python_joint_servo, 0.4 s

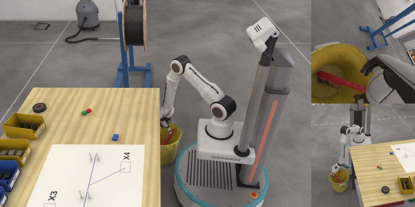R joints 34 57 115 -130 31 127, 414 -335 282, -32 -4 -95, 57 -81 -16, 79, tips 21 16 177, 33 116 178, 9 117 178, -14 58 92, -31 56 83. Torso joints 208. Camera 254 1300 1774, 12 -79 -60, -99 -15 0
arm.servo_j([0.588, 0.996, 2.010, -2.277, 0.545, 2.221])
arm.gripper.move(0.079)
arm.move_thumb(0.021, 0.016, 0.177)
arm.move_index(0.033, 0.116, 0.178)
arm.move_middle(0.009, 0.117, 0.178)
arm.move_ring(-0.014, 0.058, 0.092)
arm.move_little(-0.031, 0.056, 0.083)
torso.move(0.208)

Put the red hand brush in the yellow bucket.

arm.servo_j([0.584, 0.783, 2.105, -2.009, 0.481, 1.966])
arm.move_index(0.033, 0.117, 0.178)
arm.move_middle(0.009, 0.117, 0.177)
arm.move_ring(-0.014, 0.057, 0.094)
arm.move_little(-0.031, 0.056, 0.084)
